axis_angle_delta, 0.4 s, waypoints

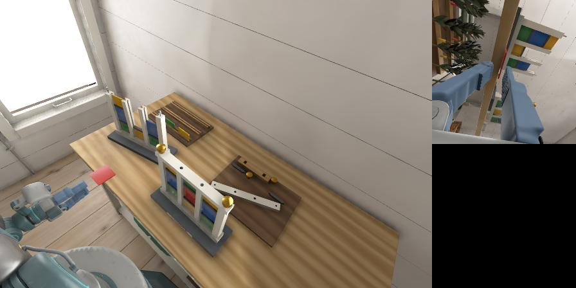R 244 398 747, 99 -12 0, 0 -1 100, 22. Base. Camera 141 -202 1500, 60 32 -73, 56 -82 11

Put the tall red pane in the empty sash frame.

position: 4.7 -0.6 -0.2; rotation: -0.06 0.12 0.99 1.0
base: 0.0 0.0 0.0
